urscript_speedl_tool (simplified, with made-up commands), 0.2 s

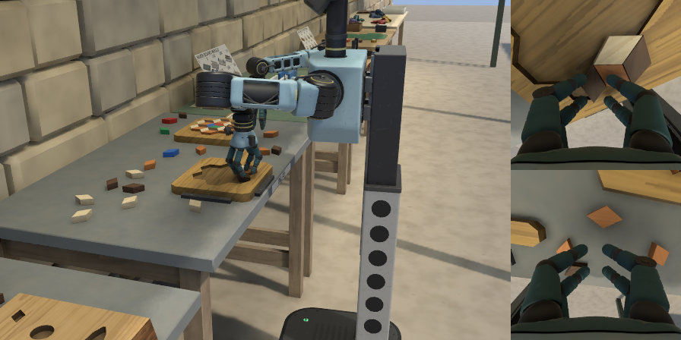R 3 580 2033, 0 100 0, 14 0 99, 19, tips 18 -18 130, 19 16 130, -19 17 130, -19 -17 130. L -43 619 1650, 0 100 0, 76 0 65, 26, tips 18 22 131, 19 -21 131, -19 -21 131, -19 20 131. Base. Camera 672, 0 35 94, 100 1 0

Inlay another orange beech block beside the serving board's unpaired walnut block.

right: speedl(in_tool([-0.074, -0.170, 0.056, -0.03, 0.01, 0.86]), a=5)
right: rq_move(193)
right: set_thumb([0.000, 0.000, 0.000])
right: set_index([0.000, 0.000, 0.000])
right: set_middle([0.000, 0.000, 0.000])
right: set_ring([0.000, 0.000, 0.000])
left: speedl(in_tool([-0.001, -0.015, -0.083, 0.00, 0.00, 0.00]), a=5)
left: rq_move(184)
left: set_thumb([0.000, 0.000, 0.000])
left: set_index([0.000, 0.006, 0.002])
left: set_middle([0.000, 0.005, 0.002])
left: set_ring([0.000, -0.006, 0.004])
set_base([0.000, 0.000, 0.00])
